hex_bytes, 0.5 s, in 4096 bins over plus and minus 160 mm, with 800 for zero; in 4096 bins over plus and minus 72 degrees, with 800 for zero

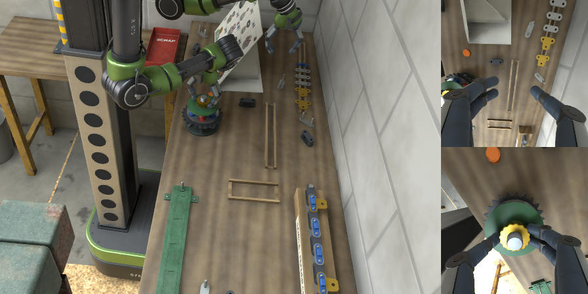R 18 956 1131, 0 100 0, 91 0 -40, 41, tips 0 -30 145, 12 28 146, -12 29 146. L 272 811 1250, 0 100 0, 100 0 -6, 52, tips 0 35 145, 12 -34 146, -12 -34 146. Base. Camera 1894, 6 72 69, 100 -8 0

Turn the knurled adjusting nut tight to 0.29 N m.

7F58048007FF7FC933CDF80088A7B68007887D28007877D480080080080080080095E800800800800800800800800800800800800
